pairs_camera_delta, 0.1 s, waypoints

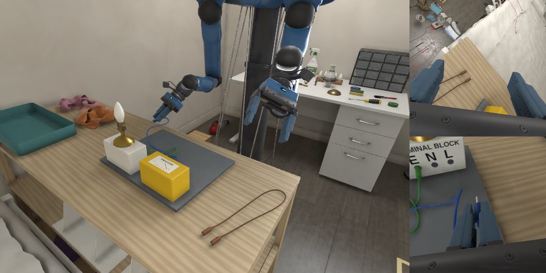R -217 -87 1102, -67 74 -8, -65 -53 55, 12. L 156 -20 604, -36 88 -31, -89 -43 -17, 94. Base. Camera 590, 2 -87 -49

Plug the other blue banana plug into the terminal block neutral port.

R: position x=-8 y=+14 z=-12 rotation rx=-0.2 ry=+1.5 rz=+0.6 grip=-12 | L: position x=+0 y=+1 z=+0 | base forward=+0 left=+0 turn_left=+0.0
